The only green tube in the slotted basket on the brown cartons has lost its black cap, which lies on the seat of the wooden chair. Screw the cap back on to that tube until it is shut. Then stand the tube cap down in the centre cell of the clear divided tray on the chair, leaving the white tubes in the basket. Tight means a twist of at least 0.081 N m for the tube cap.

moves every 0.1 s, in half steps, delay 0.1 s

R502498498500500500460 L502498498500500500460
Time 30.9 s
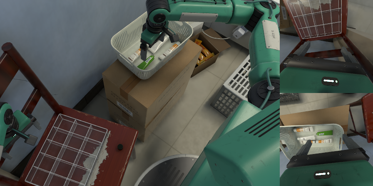C562 R517713407499600500441500419110e609670414 L414709308500600500440500420110e415665216

R500498500500494500460 L512502499500506500460
R501500506500484500460 L530506503500514500460
R502502510500468500460 L560516509500532500461
R503504514500448500474 L592524516500558500500
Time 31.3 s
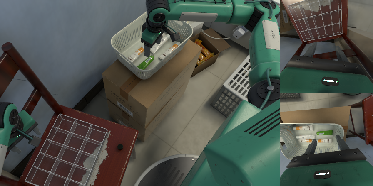C562 R517713408499600500452500412047e610670414 L421711310501600499431500428047e415666218

R502508518500432500500 L613530519500574500500
R503510520500424500500 L624534521500582500500
R502510518500420500500 L624540521500584500500e508520552
R502510516500418500500 L621546519500584500500e512520559
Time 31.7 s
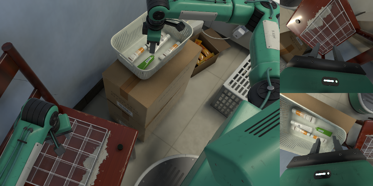C562 R517716412500600500504500400043e610670414 L446718314500600500402500479046e416671227

R502512516500418500500 L619554520500584500500e517530566
R500514516502418500500 L617558518500584500500e520532567
R499526521502426500500 L613564517500584500500e524534568
R498542527500438500500 L609570518500582498500e531536571
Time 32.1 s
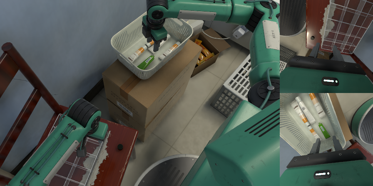C562 R517720416500600500559500420043e610670414 L471731319499600500409499541046e420677242

R497558530500458500500 L594580515500574498500
R493568524500482500500 L568588511502560500500
R493558516 L542578505502538500500
R495538507 L519556502500518500500
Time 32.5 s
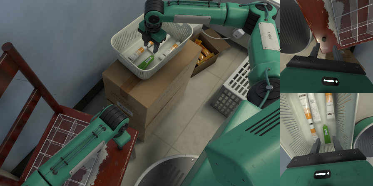C562 R515733422500600499574499432043e608674413 L487749322500600500436500577046e427686252

R498520502 L504530499
hold
hold
hold
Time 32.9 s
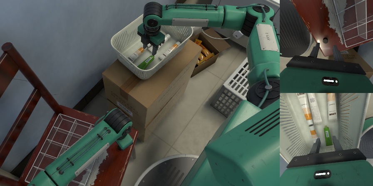C562 R515736423500600500573500432043e608675413 L488753322500600500438500578046e428688252

hold
hold
R499494496
L501496496
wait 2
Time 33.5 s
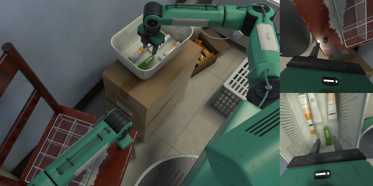C562 R515736422500600500573500432043e608675413 L488753322500600500438500578046e427688252

R502498498 L500500500
R502508498 L502510498
R501522496 L503522495
R501544496 L503538495502500500500
R501558496 L503550495
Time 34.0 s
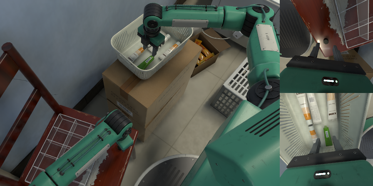C562 R515739422500600500573500432043e608677412 L488756321500600500438500578046e428690251

R501560496 L503546495
R499552496e491514498 L502534498500500500492
R500538498 L502522500
R500522498 L500512498500500500492
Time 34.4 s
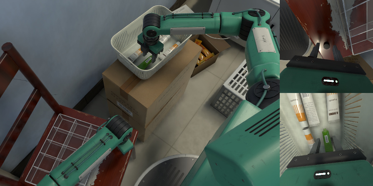C562 R515753422500600500573500432043e606680412 L489766321500600500437500578038e430694251

R502512498 L500504498
R502506500 L502500498502500500492
R500502500
L500498498500500500492
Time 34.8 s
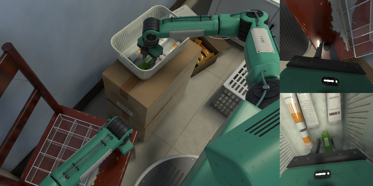C562 R515755422500600500573500432043e606681412 L489767321500600501438500578025e430695250

hold
hold
R502496498502498500492
L500498500500500500492
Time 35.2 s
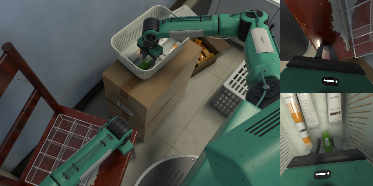C562 R515755422500600500574500432035e606681412 L489767321500600500438500578022e430695250

R500498498500500500500
hold
hold
R502496500500500502492
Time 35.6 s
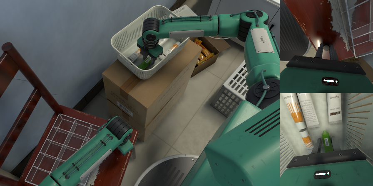C562 R515755422500600500574500432035e606681412 L489767321500600500438500578022e430695250

hold
R500498498500500500492
hold
hold
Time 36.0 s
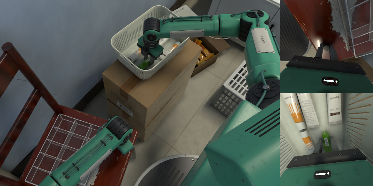C562 R515755422500600500574500433026e606681411 L489766321500600500438500578022e430695250

hold
R502478498 L502482498
R503454495500500500492 L500460498502496500500e490478502
R506422490 L498428498505480497500
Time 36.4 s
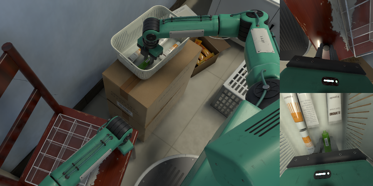C562 R515752421500600500574500432025e607680412 L489764321500600500437500578022e429693250

R506394490500502500500 L498402500508460492500
R506376490498510500500 L496398501513438487500
R507372486496522499500 L492404502516422480500
R500376475490546494500 L486410503515416476500
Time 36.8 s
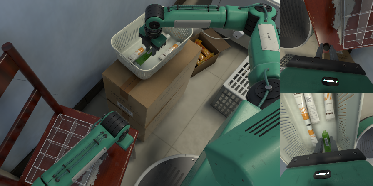C562 R517730420499600499570500429024e610672413 L488744321506599509414500551022e425689243

R488380464484572491500e472476511 L481410504514414472500e486498448
R469400446481586488500e452484513 L476414503511416469500
R453418429482590484500 L470414503508416465500
R440438417483590479500 L468418503508418461500
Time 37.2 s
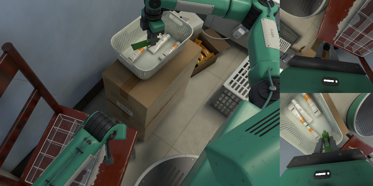C562 R513707410503599487523487404024e601669415 L483725322516595525402518491022e423689232

R432446411482590477500e414486510 L464416504507420457500
R432452411484590475500e420470508 L464418502504422454500
R432452411485588473500e419466504 L464418502501424452500
R432452409487588468500e414472499 L464418502499426449500
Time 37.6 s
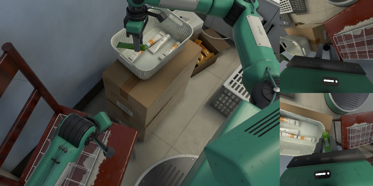C562 R499695392507596472456477413024e584664417 L475707323525588541435547440022e422689222

R432452411488588464500e410476494 L462416503498428445500
R432452411487586460500 L461416501495430442500
R432452411486584458500 L463418500492434440500
R432452411490582455500 L464418502492436438500
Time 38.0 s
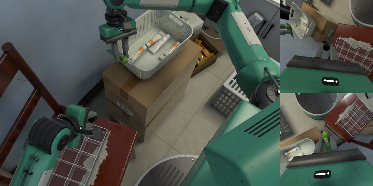C562 R485685372510590457409492460024e565659415 L467690324534577554497559419022e421689215

R435452412491578453500 L462418503491438436500
R438454418492572455500 L462416505489442433500
R441458423492564457500e433472474 L466416512488446431500e497496497
R458468444493544471500e450476481 L479434534488454437500e496490519
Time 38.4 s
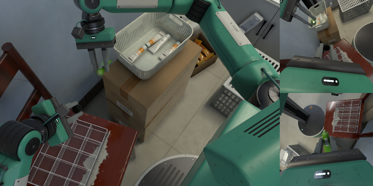C562 R469674352513582444406528519024e548653409 L457670325542561567563534430022e421687212

R475480465496524484500 L493454551488464447500
R491490486499510494500 L507482548492478467500
R499496496500502498500 L512504532497490486500
R502498500 L509506514
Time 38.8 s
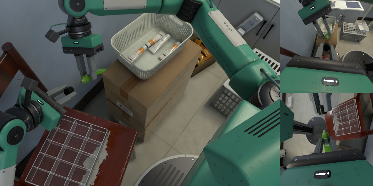C562 R466672347513580441411536529024e544651408 L457665335545553572581510442022e420687219

L505502503
hold
R502498500
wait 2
L504498499
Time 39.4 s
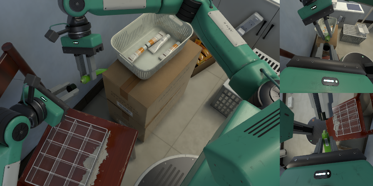C562 R466672347513580441411536528024e544652408 L457665335545553572581510442022e421687220

R504500499
L504498499
hold
R502498500
hold
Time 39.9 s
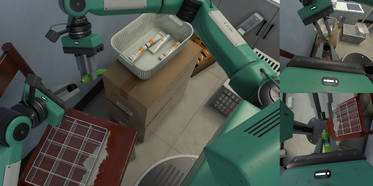C562 R466672347513580441411536528024e545652408 L458665335545553572581510442022e421687220

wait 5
L508500506502500500500
L513502513
L519506520503500497500
L519506522
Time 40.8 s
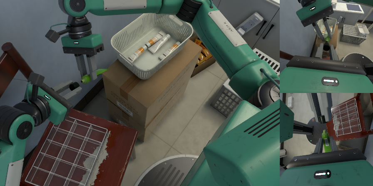C562 R466672347513580441411536528024e545652408 L460666338545552573581510442022e421688222

L517508521
L512508516
L509506510
L508504506
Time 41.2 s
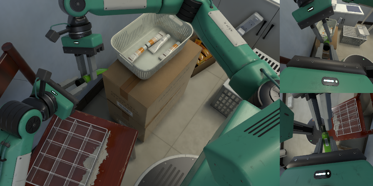C562 R466672347513580441411536528024e545652408 L462668342545551573581510442022e422690226

L505502505
L502500502502500500500
hold
hold
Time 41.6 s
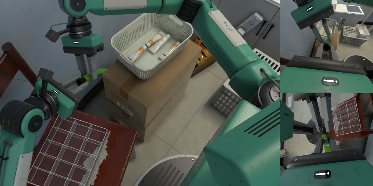C562 R466672348513580441411536529024e545652408 L463669342545551573581510443022e422690226

L502498500500502502500
L502498502509510514500
L502500502519520530500
L502500502530534549500
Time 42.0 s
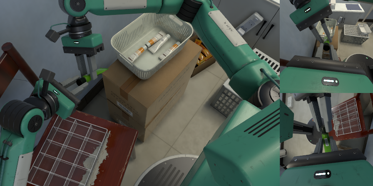C562 R466672348513580441411536529024e545652408 L463668342545551573575523438022e422690226

L502498502539544561500
L502498502542546566500
L502500502544548568500
L502498500545548570500
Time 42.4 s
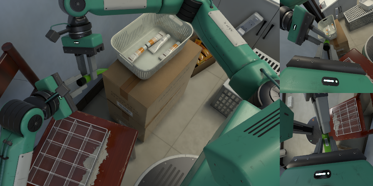C562 R466672348513580441411536528024e545652408 L463668343546551573531568433022e422690226

L502498502545548570500
L502498502542548568500
L502500502542546568500
L502500502542546568500
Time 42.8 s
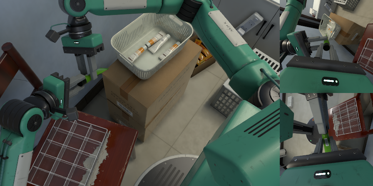C562 R466672348513580441411536528024e545652408 L463668343546551573469586459022e423691227

L502498500542546568500
L502498502542548568500
L502500502542548568500
L504500501542546568500
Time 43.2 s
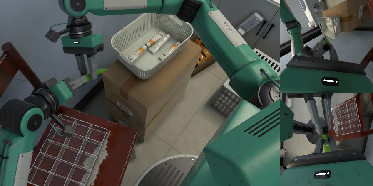C562 R466672348513580441411536528024e545652408 L463668343546551573423564504022e423691227

L504500499542546568500
L504498499542546568500
L502500500544546568500
L502500502544546568500
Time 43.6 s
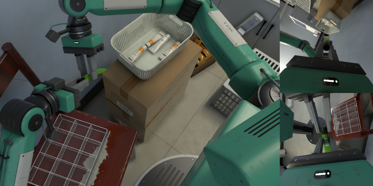C562 R466672348513580441411536528024e545652408 L463668343546551573412512547022e423691227

L502500500542546568500
L502500500542546568500
L502500502542546568500
L502500502542546568500
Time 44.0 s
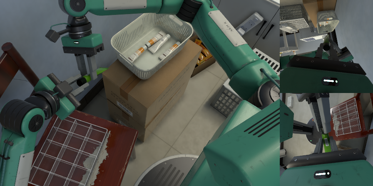C562 R466672348513580441411536529024e545652408 L463668343546551573442454568022e423691227

L502500500542546568500
L502500500542546568500
L502500500542546566500
L502500502544548568500
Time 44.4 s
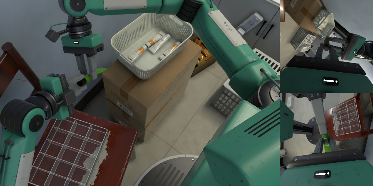C562 R466672348513580441411536529024e545652408 L463668342545551573499418558022e423691227

L502500502544546568500
L502500500544546568500
L502500500542546568500
L500500500539544561500
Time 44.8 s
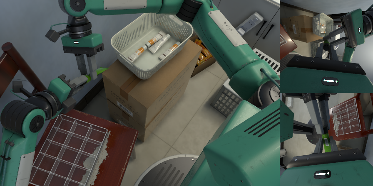C562 R466672348513580441411536529024e545652408 L463669342545551573556420521022e423691227

L500500502532536550500
L502500502522524534500
L502498502512510516500
hold
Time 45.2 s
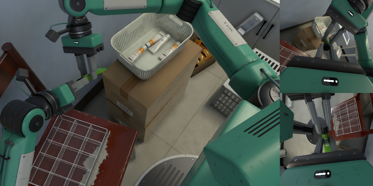C562 R466672348513580441411536529024e545652408 L463669342545551573577437496022e423692227

L502498500500500500500
hold
hold
R502498498500500500536
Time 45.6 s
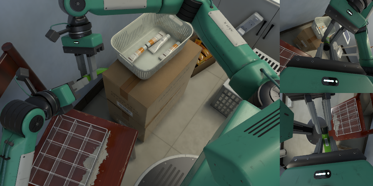C562 R466672348513580441411536529024e545652408 L463669342545551573578437496022e423691227

hold
hold
hold
R502500500498500500500 L502498500496496493500
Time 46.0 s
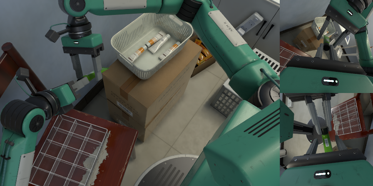C562 R466672347513580441411536529060e545652408 L463669343545551573577437496022e423692227

R502500500497502503500 L502498500487486478500
R502500500493504506500 L500498500474472459500
R502502500490506509500 L502498498461456439500
R502504500486508511500 L502498498454448426500
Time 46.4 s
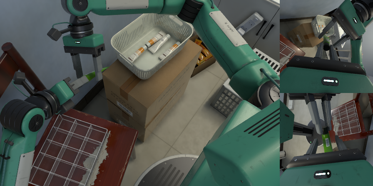C562 R466673347508576436410533529060e547654409 L463669343545551573547416529022e423692227

R504504499482510512500 L502498500451446423500
R504504499479510515500 L502498500451446421500
R504504501479510515500 L502498500451444421500
R504504501481510515500 L502498498449444421500
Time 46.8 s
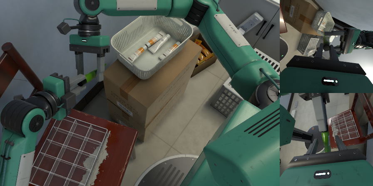C562 R467674348497567426410529531060e555661412 L463669343545551573486423562022e423692227

R504502501479512517500 L502498498449446421500
R504504501479512517500 L502498500451446421500
R504504501479512515500 L502498500451444421500
R502504502481510515500 L500498498451446421500
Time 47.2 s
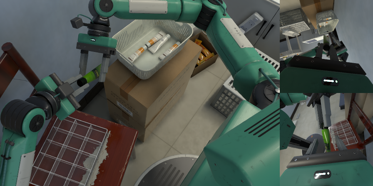C562 R467675348482554418409524535060e565670413 L463669343545551573427475563022e423692228

R502504502481510515500 L500498498451444421500
R505502503481512517500 L502498500451444421500
R505502503479512517500 L502498500451446421500e498496500
R505502503481512515500 L502498498451446421500
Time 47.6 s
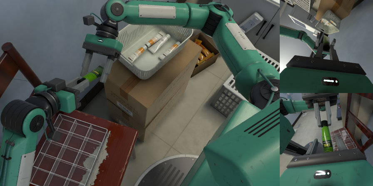C562 R468676349470538413410518539060e574678413 L463669343545551573413543524022e423692228

R504502501481512515500e532530495 L500498498451444421500
R504502501483510514500 L502498498451444421500
R503502503484510512500 L502498498451446419500
R502500502490508509500 L502498498451446419500
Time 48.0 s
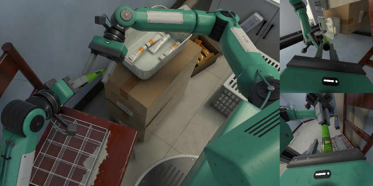C562 R468677350459522412412515545060e581684412 L463669343546551573462585464022e423692227

R502500500493504506500 L502498498451444421500
R502498498495502505492 L502498498455450428500
L500498500464460443500
R502500498500500500492 L500498500477474462500
